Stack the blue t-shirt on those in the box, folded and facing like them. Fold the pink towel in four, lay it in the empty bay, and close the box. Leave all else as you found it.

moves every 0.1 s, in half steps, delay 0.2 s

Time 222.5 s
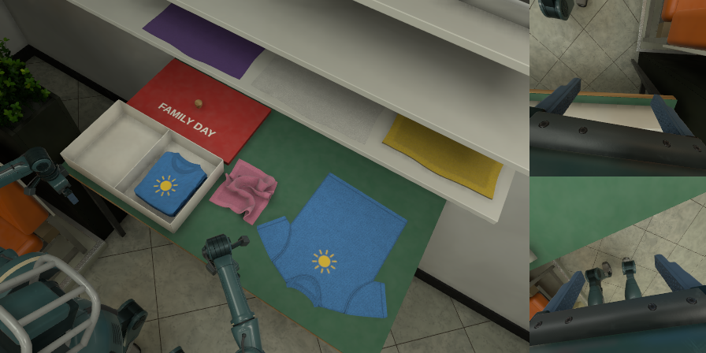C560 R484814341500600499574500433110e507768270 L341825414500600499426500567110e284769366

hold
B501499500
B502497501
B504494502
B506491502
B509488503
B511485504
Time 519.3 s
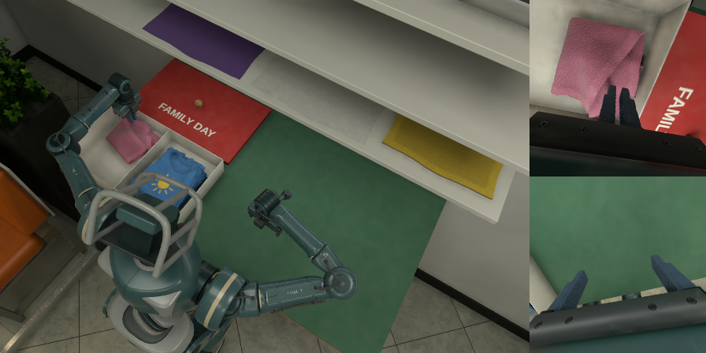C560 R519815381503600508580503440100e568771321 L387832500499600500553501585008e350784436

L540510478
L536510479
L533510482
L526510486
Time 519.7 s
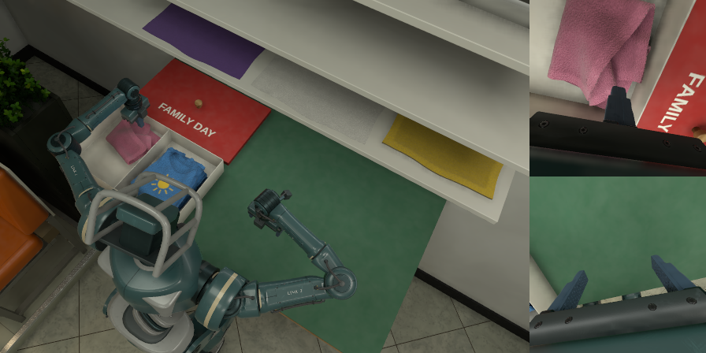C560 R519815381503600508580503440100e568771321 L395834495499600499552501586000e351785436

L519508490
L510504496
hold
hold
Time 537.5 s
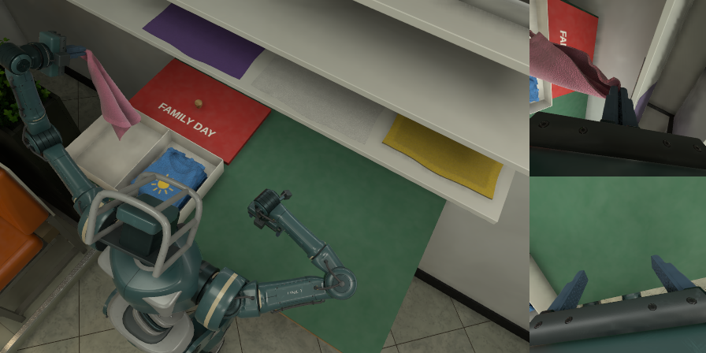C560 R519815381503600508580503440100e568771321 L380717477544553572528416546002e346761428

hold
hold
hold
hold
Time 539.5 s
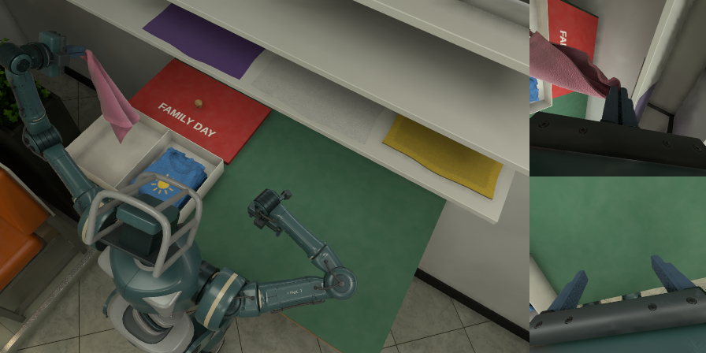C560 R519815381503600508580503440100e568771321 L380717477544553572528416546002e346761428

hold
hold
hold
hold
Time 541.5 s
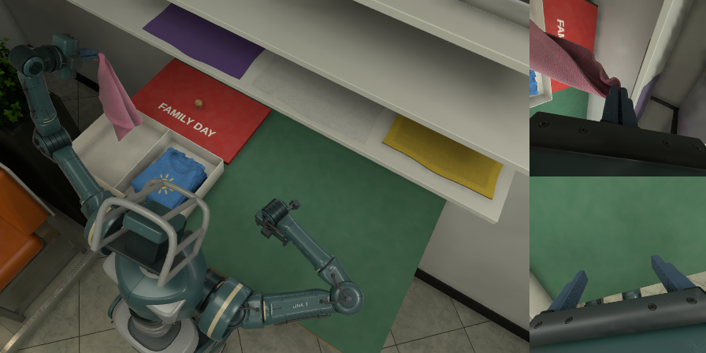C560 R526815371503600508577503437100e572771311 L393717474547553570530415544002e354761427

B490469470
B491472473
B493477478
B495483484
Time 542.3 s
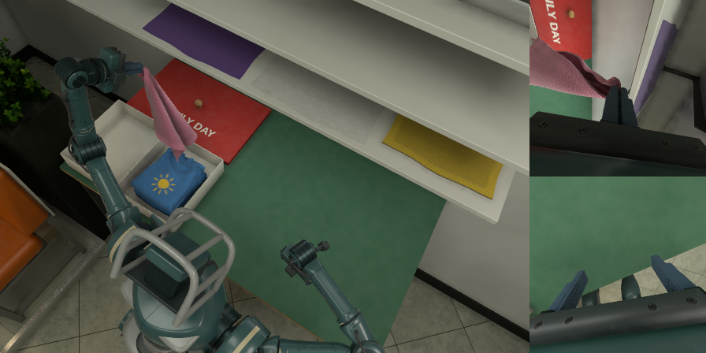C560 R544815342504600508568503427100e581771275 L425717461556553563536415540002e382761420

hold
hold
hold
hold
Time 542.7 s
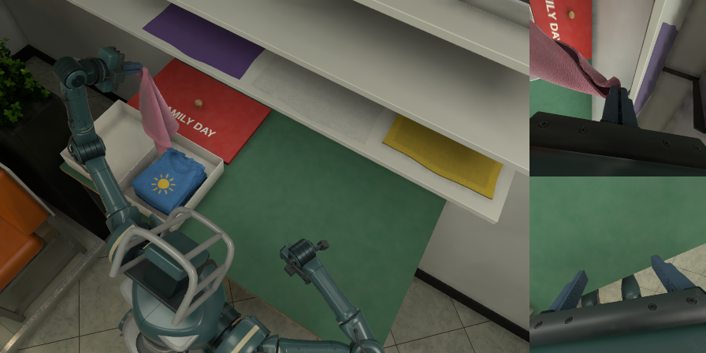C560 R543815343504600508568503427100e581771275 L424717462556553563535415540002e381761420

hold
hold
hold
hold
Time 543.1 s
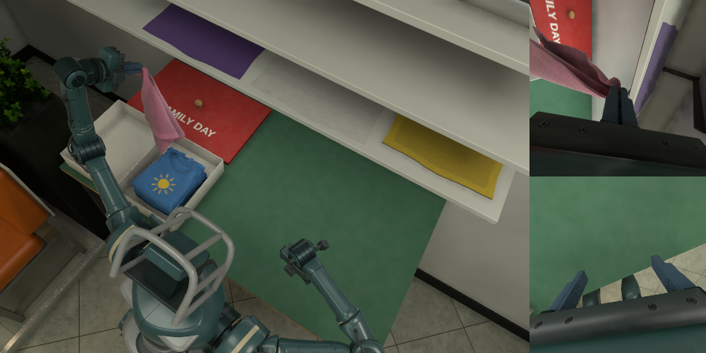C560 R543815343504600508568503427100e581771275 L424717462556553563535415540002e381761420

hold
hold
hold
hold
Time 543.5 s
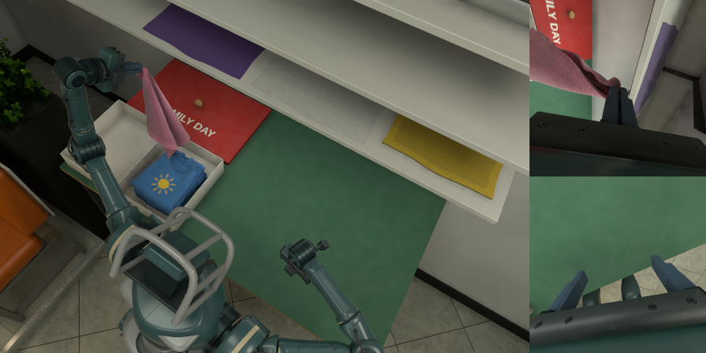C560 R543815343504600508568503427100e581771275 L424717462556553563535415540002e381761420

hold
hold
hold
hold
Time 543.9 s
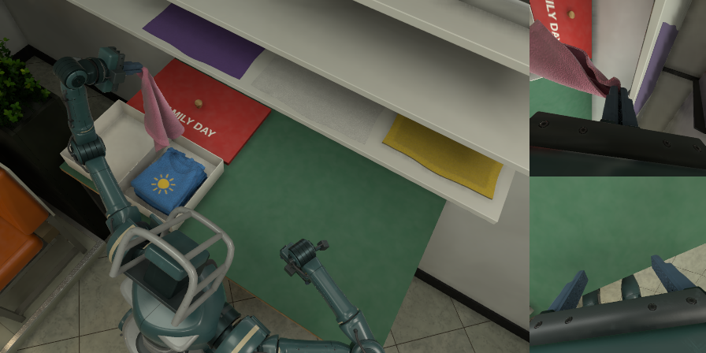C560 R543815343504600508568503427100e581771275 L424717462556553563535415540002e381761420

hold
hold
hold
hold
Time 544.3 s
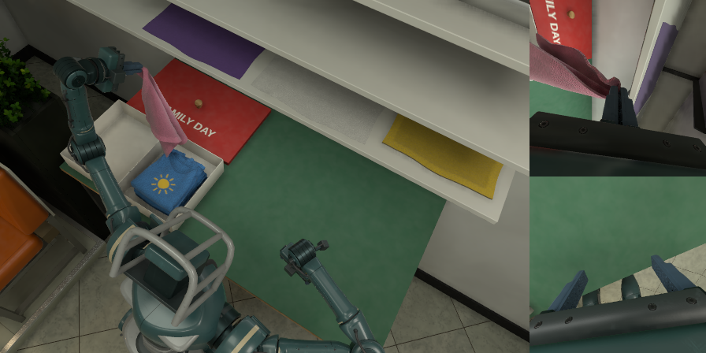C560 R543815343504600508568503427100e581771275 L424717462556553563535415540002e381761420

hold
hold
hold
hold
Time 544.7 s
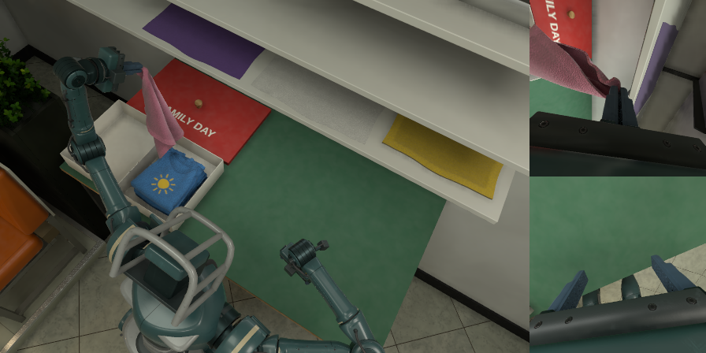C560 R543815343504600508568503427100e581771275 L424717462556553563535415540002e381761420

hold
hold
hold
hold
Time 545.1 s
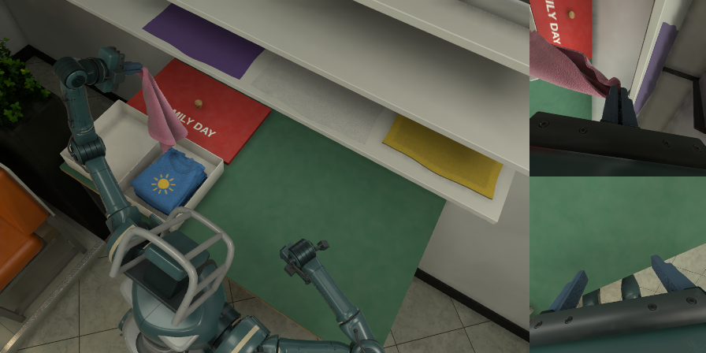C560 R543815343504600508568503427100e581771275 L424717462556553563535415540002e381761420

hold
hold
hold
hold
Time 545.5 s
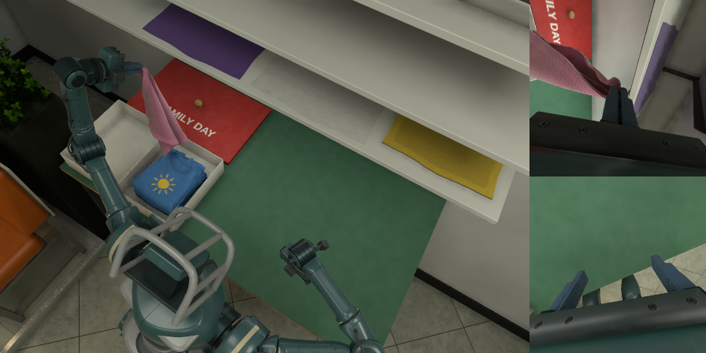C560 R543815343504600508568503427100e581771275 L424717462556553563535415540002e381761420

hold
hold
hold
hold
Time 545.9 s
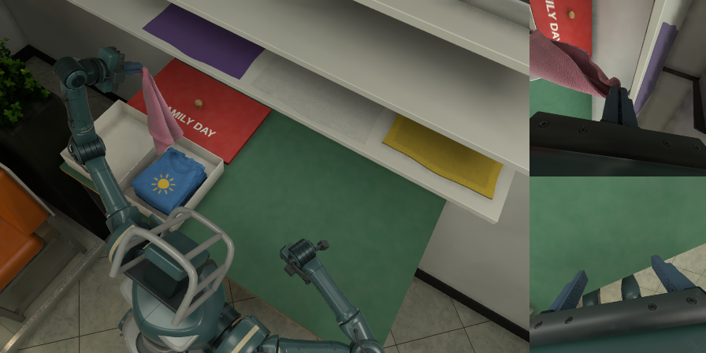C560 R543815343504600508568503427100e581771275 L424717462556553563535415540002e381761420

hold
hold
hold
hold
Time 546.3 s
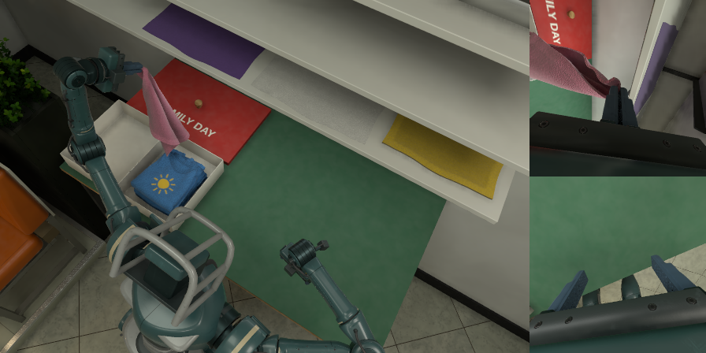C560 R543815343504600508568503427100e581771275 L424717462556553563535415540002e381761420

hold
hold
hold
hold
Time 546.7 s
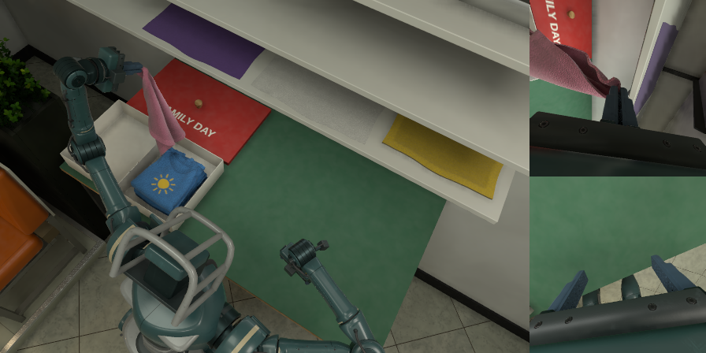C560 R543815343504600508568503427100e581771275 L424717462556553563535415540002e381761420

hold
hold
hold
hold
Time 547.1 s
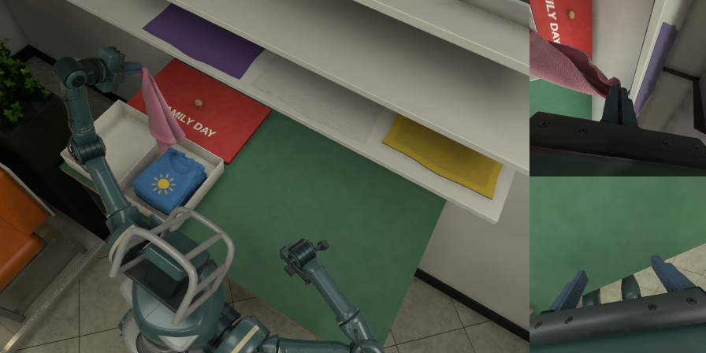C560 R543815343504600508568503427100e581771275 L424717462556553563535415540002e381761420

hold
hold
hold
hold
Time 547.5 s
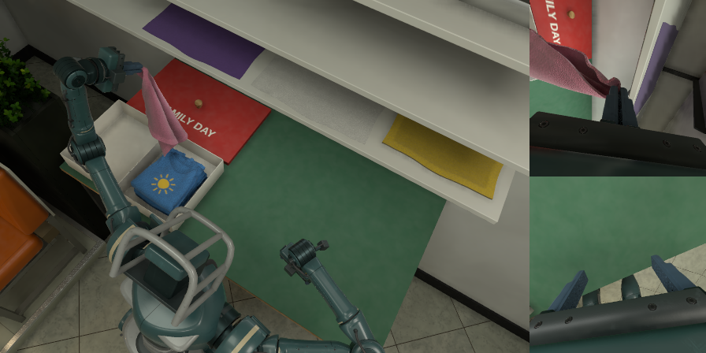C560 R543815343504600508568503427100e581771275 L424717462556553563535415540002e381761420

hold
hold
hold
hold
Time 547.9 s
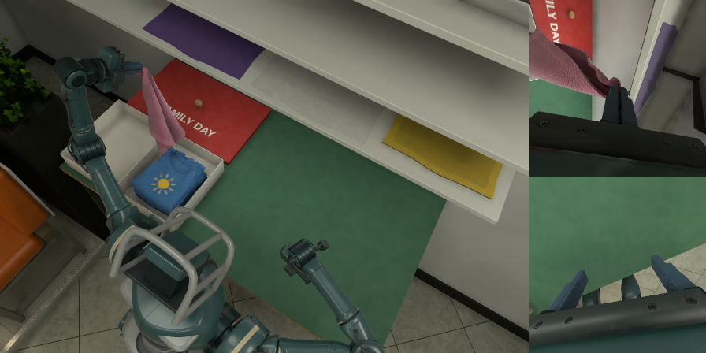C560 R543815343504600508568503427100e581771275 L424717462556553563535415540002e381761420

hold
hold
hold
hold
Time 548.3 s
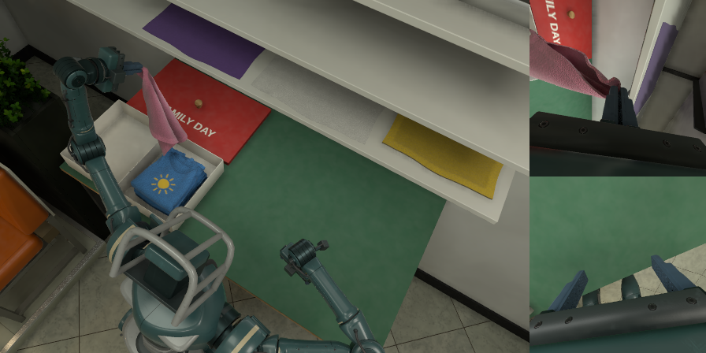C560 R543815343504600508568503427100e581771275 L424717462556553563535415540002e381761420

hold
hold
hold
hold
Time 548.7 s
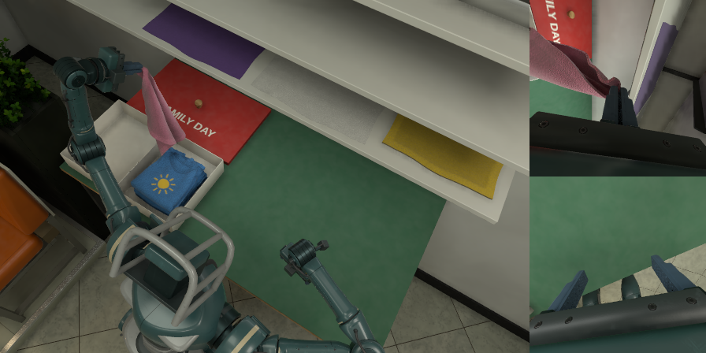C560 R543815343504600508568503427100e581771275 L424717462556553563535415540002e381761420

hold
hold
hold
hold
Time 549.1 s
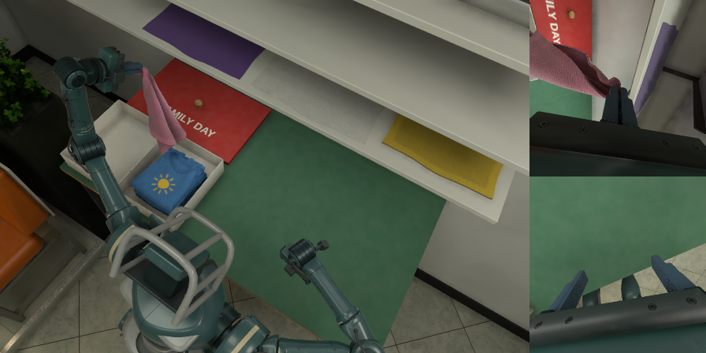C560 R543815343504600508568503427100e581771275 L424717462556553563535415540002e381761420

hold
hold
hold
hold
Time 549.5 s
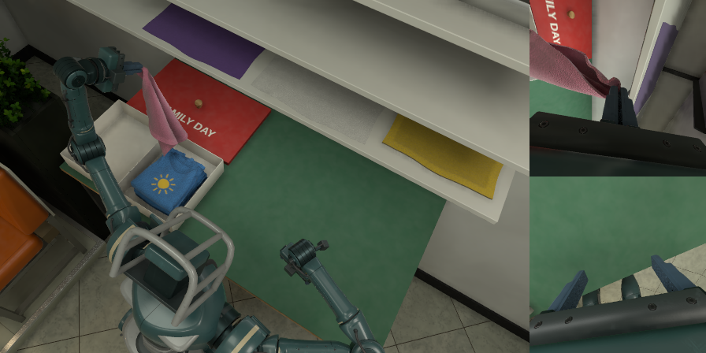C560 R543815343504600508568503427100e581771275 L424717462556553563535415540002e381761420

hold
hold
hold
hold
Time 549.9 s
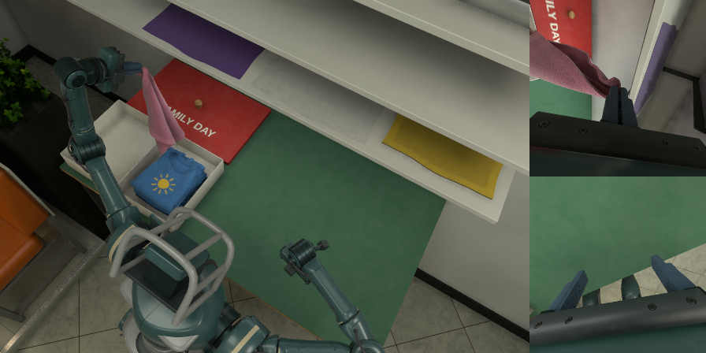C560 R543815343504600508568503427100e581771275 L424717462556553563535415540002e381761420

hold
hold
hold
hold
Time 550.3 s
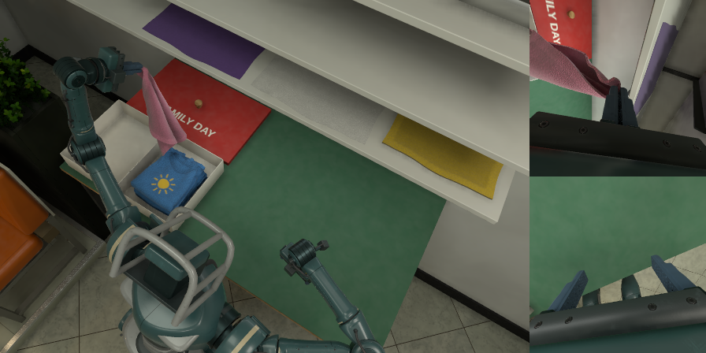C560 R543815343504600508568503427100e581771275 L424717462556553563535415540002e381761420

hold
hold
hold
hold
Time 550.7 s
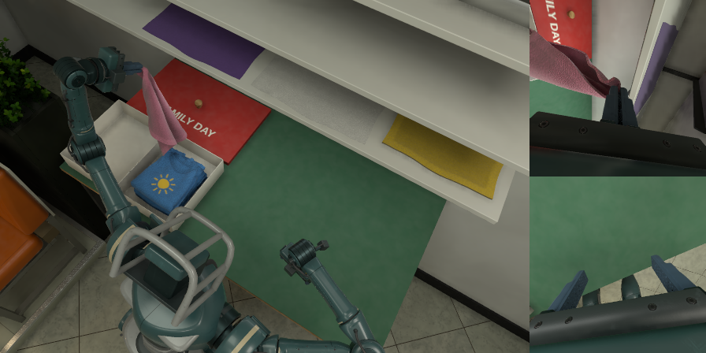C560 R543815343504600508568503427100e581771275 L424717462556553563535415540002e381761420

hold
hold
hold
hold
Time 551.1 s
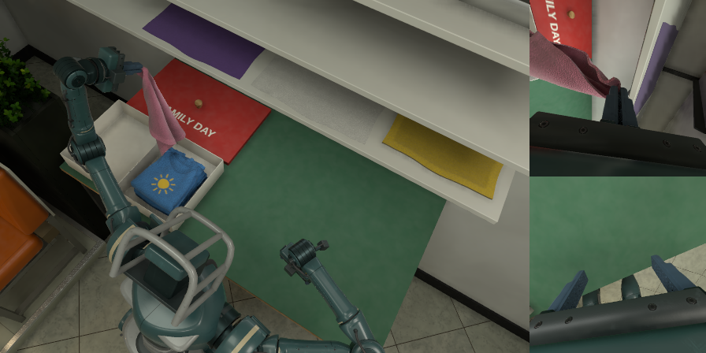C560 R543815343504600508568503427100e581771275 L424717462556553563535415540002e381761420

hold
hold
hold
hold
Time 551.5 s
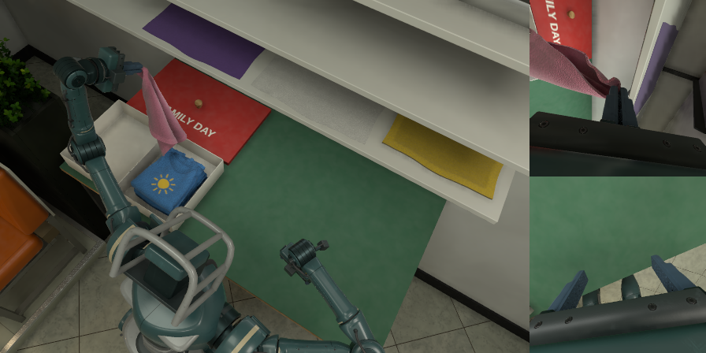C560 R543815343504600508568503427100e581771275 L424717462556553563535415540002e381761420

hold
hold
hold
hold
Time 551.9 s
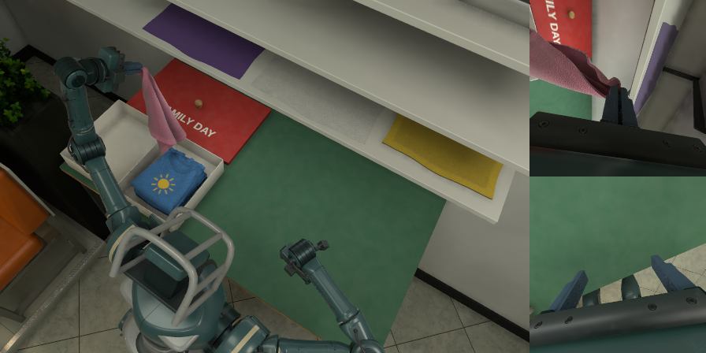C560 R543815343504600508568503427100e581771275 L424717462556553563535415540002e381761420

hold
hold
hold
hold
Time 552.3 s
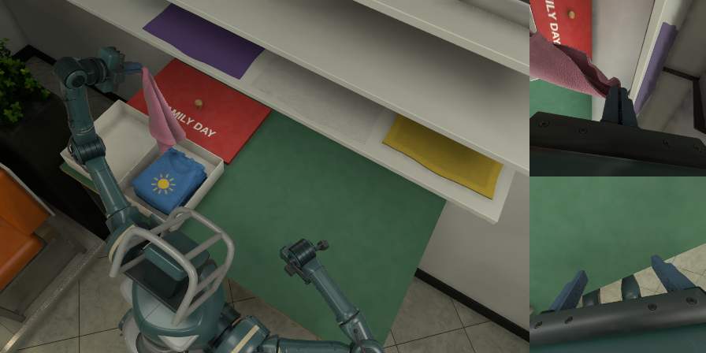C560 R543815343504600508568503427100e581771275 L424717462556553563535415540002e381761420

hold
hold
hold
hold
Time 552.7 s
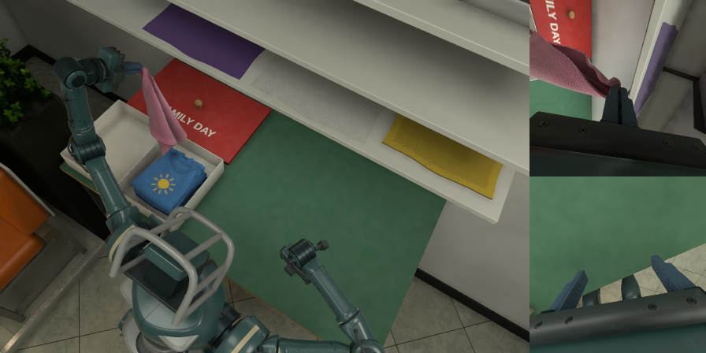C560 R543815343504600508568503427100e581771275 L424717462556553563535415540002e381761420

hold
hold
hold
hold
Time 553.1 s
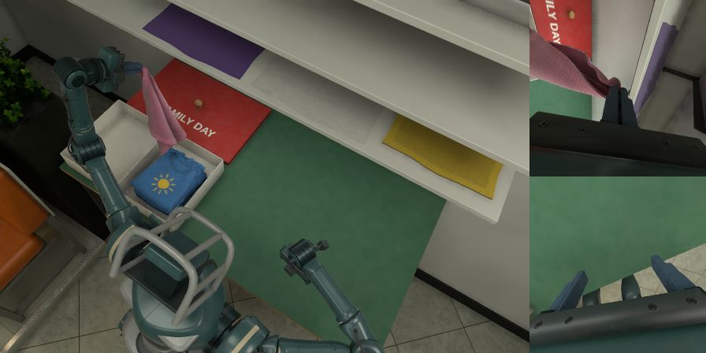C560 R543815343504600508568503427100e581771275 L424717462556553563535415540002e381761420

hold
hold
hold
hold
hold
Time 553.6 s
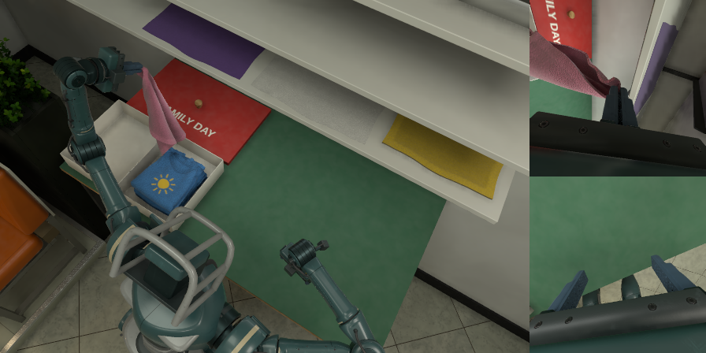C560 R543815343504600508568503427100e581771275 L424717462556553563535415540002e381761420

hold
hold
hold
hold
hold
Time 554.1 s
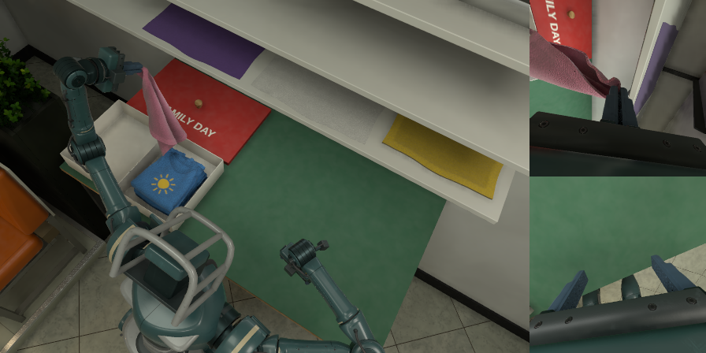C560 R543815343504600508568503427100e581771275 L424717462556553563535415540002e381761420

hold
hold
hold
R501498501501506501497 L509500489500506500500
R501494504503510506494 L522498476500512500500
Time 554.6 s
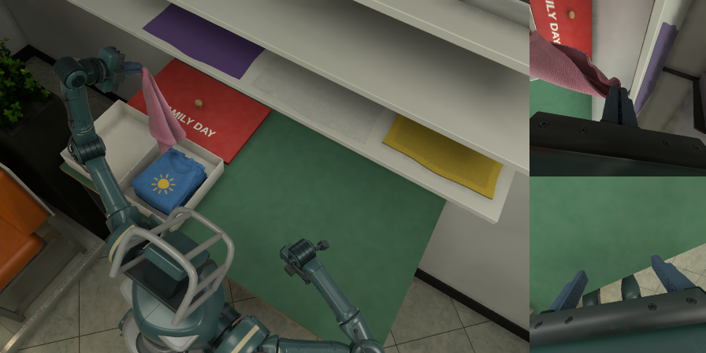C560 R543815343504600508568503427100e581771275 L424717462556553563535415540002e381761420

R501490507505516511500 L535498464500518500500
R503488509507522513497 L543498453500524500500
R503488511507526513500 L546498447500528500500e501492499
R503488514507526513497 L546498447499530501500e499492496
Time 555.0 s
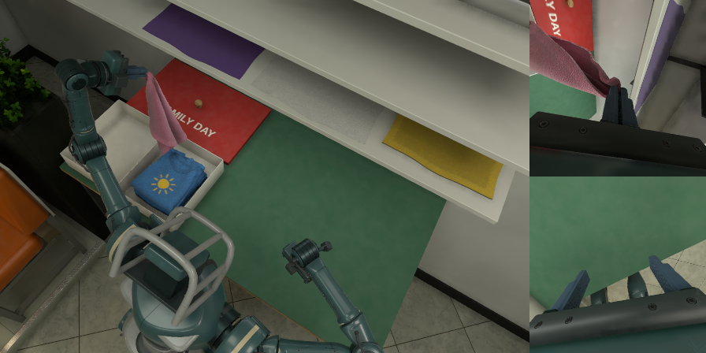C560 R544813344499599510561509421091e581771274 L429717456562554557539416537002e382761420

R503488514508526514500 L543498450499530501500
R503488514508526514497 L543498450500530500500
R501488516510526513500 L543500453500528500500
R501488516508524514500 L539500454500528500500
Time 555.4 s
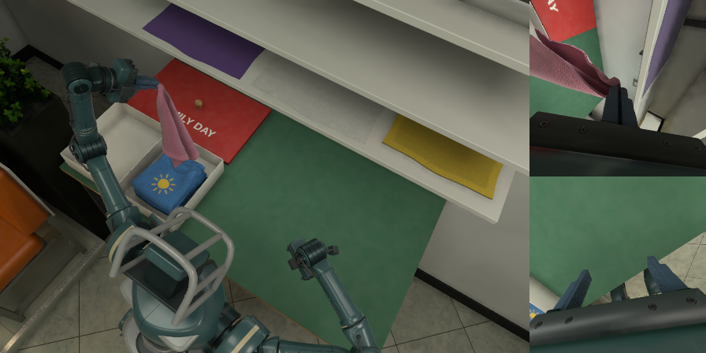C560 R544810347492598516543518412085e581772272 L439716445572555543547416528002e383760420

R500490514503522517500 L536500457499528501500
R500490514500518520496 L533500460500530500500
R498490516498516524500 L533500462501530501500
R497490517497514525500 L530500462501530501500
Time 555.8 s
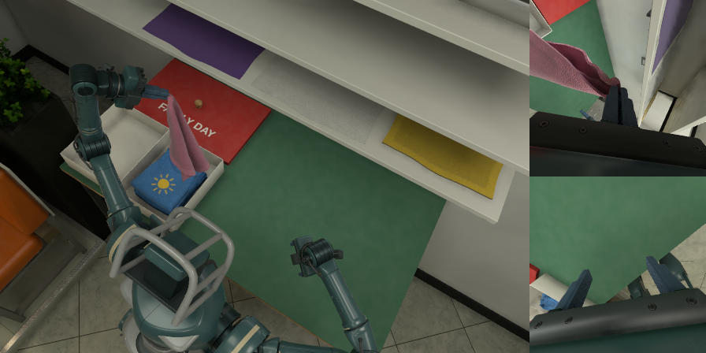C560 R544808350484596522524525406082e581773270 L447716435579555527552416518002e386759421

R497490517495514527500 L530500462499532501500e513494504
R495490518495512527496 L528502465499532501500
R495490521495512527500 L525502465500530500500
R495490521495514527500 L525502465501530501500
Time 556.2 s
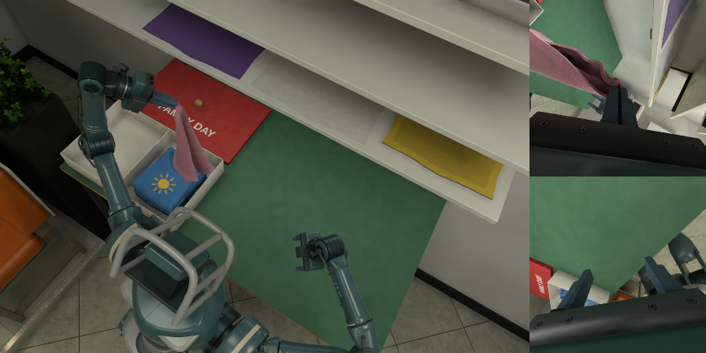C560 R544806354469592522509526404078e581774271 L454716428583556508555417506002e389758423

R495490521495514527500 L525502468501530501500
R495490521495514527496 L522500468499530501500
R494488523497512525500 L522502468499530501500
R491488522497512525500e501504510 L523502469501530501500
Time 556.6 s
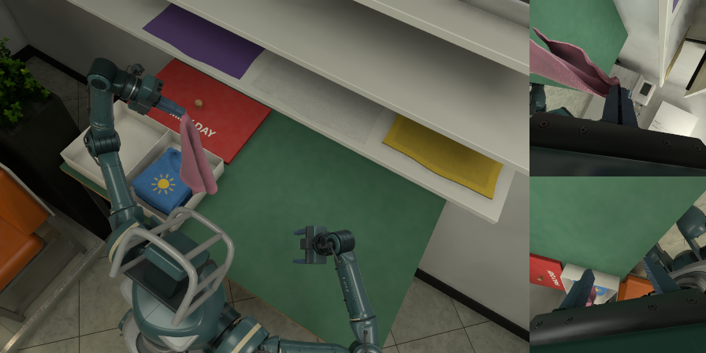C560 R543804358453585522494522403074e582776274 L459717420582556490556417493002e393758424

R490490524495514527500e500500511 L523502469501530501500
R491492522495514527495e501506510 L523502469500530500500e525496506
R491490522497510525500 L523504469500530500500
R488488522498508524500 L525502468501530501500
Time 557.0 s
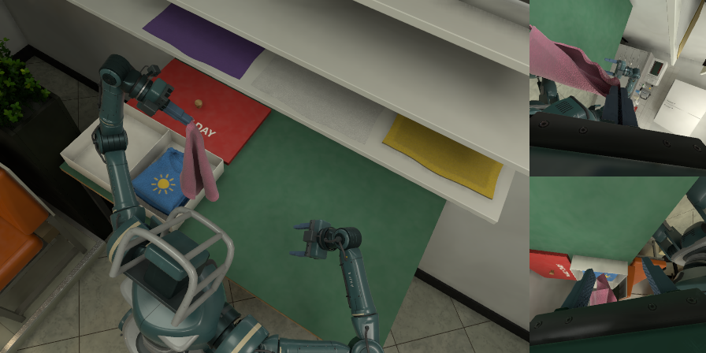C560 R541802363440576525481516403069e582777276 L464717413577557472554418480002e399757426

R485492522500504525500 L523504469501530501500
R484490524501502527495 L523506469501532501500
R483490528501500527500 L522508471501530501500
R480490528502500526500 L522508471501530501500
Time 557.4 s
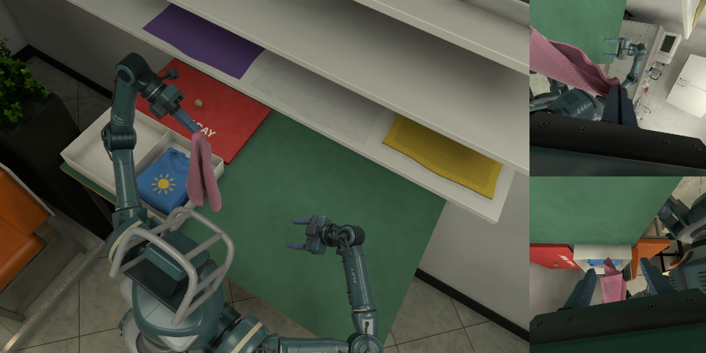C560 R538799368427563527474510404064e582780279 L469718407568558456549419468002e405757428

R478490529502500526500 L522508471501530501500
R478490529502500526495 L522510471503530503500e537496501
R475490529502500526500 L523512472503530503500e535496499
R474490531502500526500 L522510471501530501500
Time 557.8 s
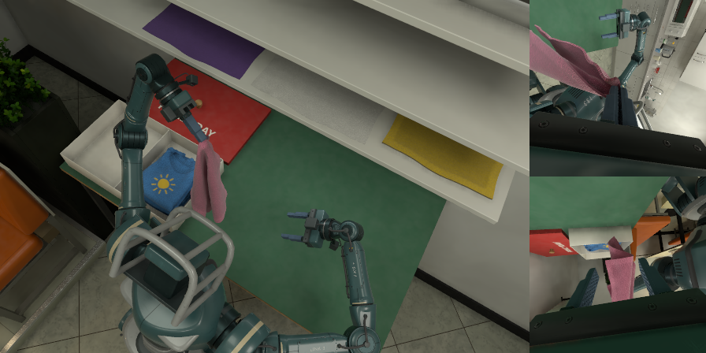C560 R534797374417548527472506404059e582784284 L474720400556559442541420457002e414757429

R477492528500500523500 L519510476501526501500
R481492524500500520500 L515510480501522501500
R484494518501500516500 L510508485500516500500
R490496513501500510497 L507504490500510500500
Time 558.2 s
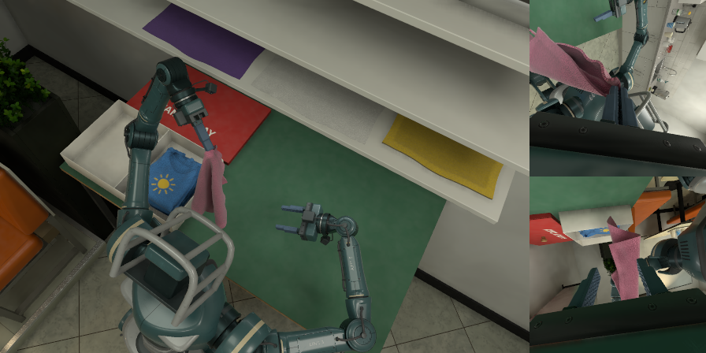C560 R529795380410533527471501404058e581789290 L478722395542561433533421448002e422756429

L504502496500506500500
L501500499
hold
hold
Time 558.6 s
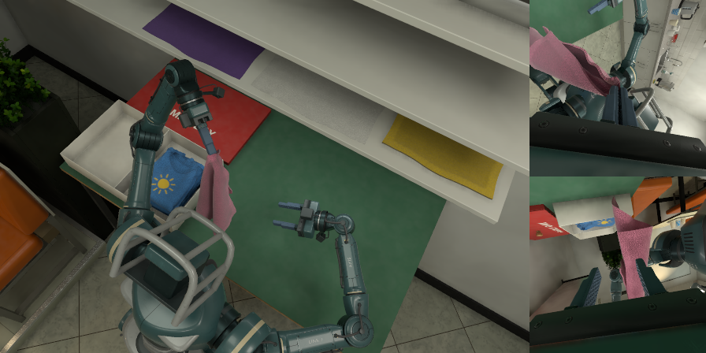C560 R527794383408527528471500404055e581792293 L480723393537561430529421446002e426756429

hold
hold
hold
hold
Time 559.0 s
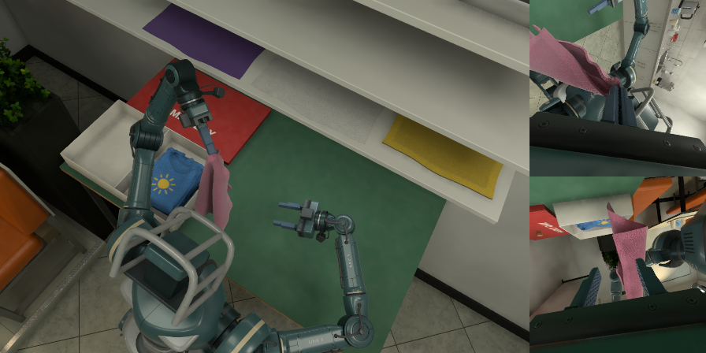C560 R527794383408527528471500404055e581792293 L480723393537561430529421446002e426756429

L499498501
hold
hold
hold
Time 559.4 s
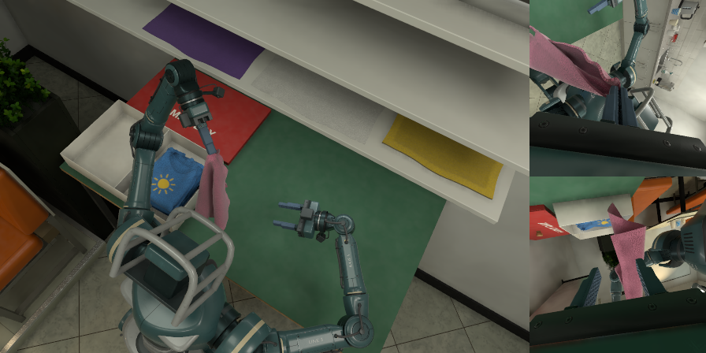C560 R527794383408527528471500404055e581792293 L479723394537561430530421447002e426756429

hold
hold
hold
hold
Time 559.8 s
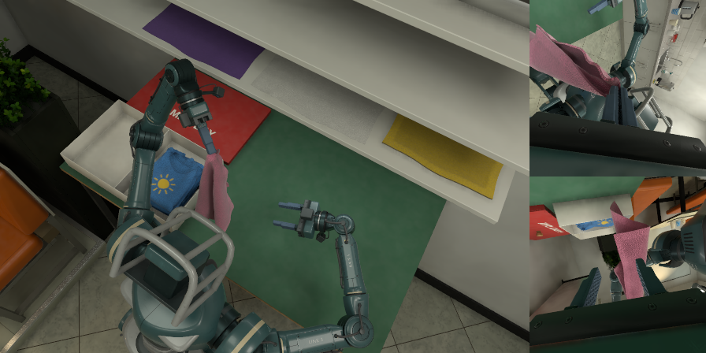C560 R527794383408527528471500404055e581792293 L479723394537561430530421447002e426756429

hold
hold
hold
hold
